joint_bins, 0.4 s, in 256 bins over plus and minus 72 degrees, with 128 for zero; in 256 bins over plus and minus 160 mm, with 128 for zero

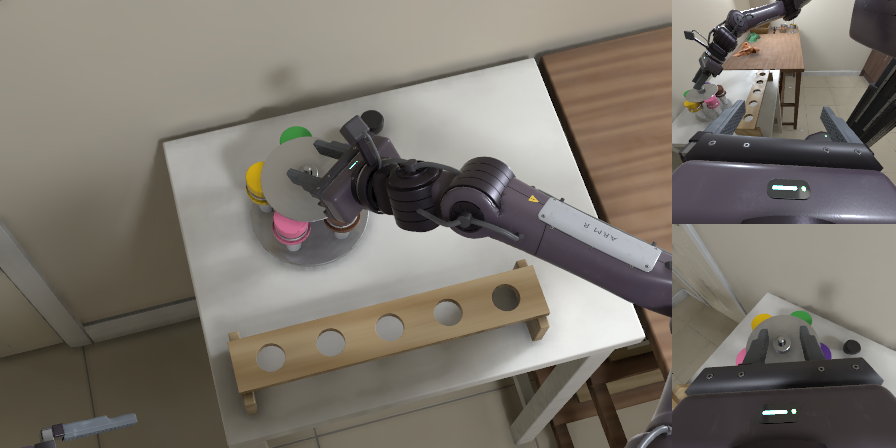R joints 37 57 -48 95 -26 -23 -107, 660 -262 153, 77 23 -59, 28 -96 0, 44. L joints 63 69 -67 107 -55 55 -151, 402 122 287, -27 -91 -32, -94 32 -12, 110. Torso joints 791. Base. Camera 150 45 1323, 33 -22 -92, -57 -82 0

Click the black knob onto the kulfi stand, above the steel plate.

134 130 132 111 122 137 128 131 128 128 128 128 128 128 128 255 128 128 128 128
